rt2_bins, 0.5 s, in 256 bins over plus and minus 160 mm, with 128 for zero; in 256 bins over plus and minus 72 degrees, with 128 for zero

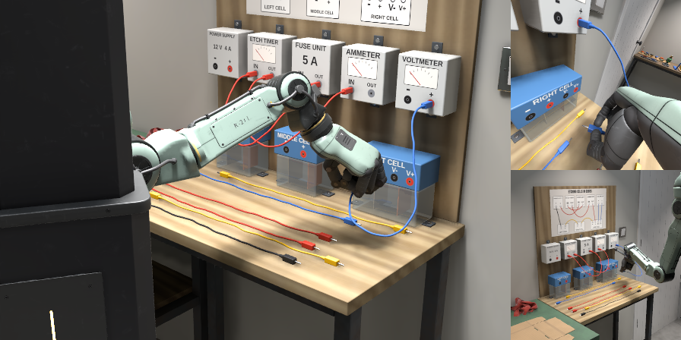R 224 -587 98, 30 -19 -94, -65 -76 -6, 0, tips 22 42 128, 24 68 131, 8 54 76, -13 51 67. Base. Camera -955 -41 592, 91 -26 -33, -27 -96 0

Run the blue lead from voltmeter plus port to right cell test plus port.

0 118 67 129 121 126 92 255 128 128 128 128 128 128 128 128 128 128 128 128 128 128 128
